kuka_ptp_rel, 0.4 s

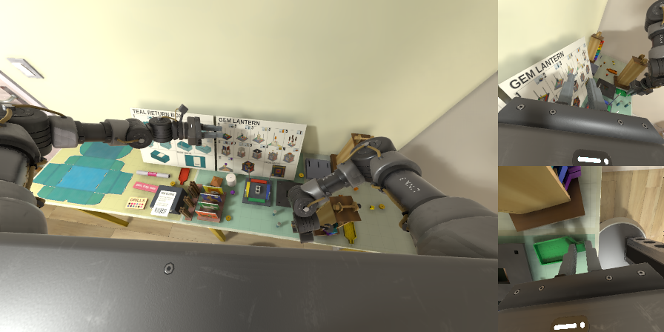R joints 64 15 -132 111 -67 -40 -84, 277 -226 27, 2 -22 -97, -99 -11 0, 18. L joints 80 46 -120 93 15 24 -107, 584 145 309, 27 -92 -28, -96 -28 1, 25. Torso joints 917. Base. Camera 119 4 799, 53 3 -85, 5 -100 0

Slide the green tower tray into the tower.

R: PTP_REL {A1 0.88, A2 -0.14, A3 0.24, A4 1.72, A5 -1.39, A6 0.31, A7 1.93}
R: GRIP(26.8)
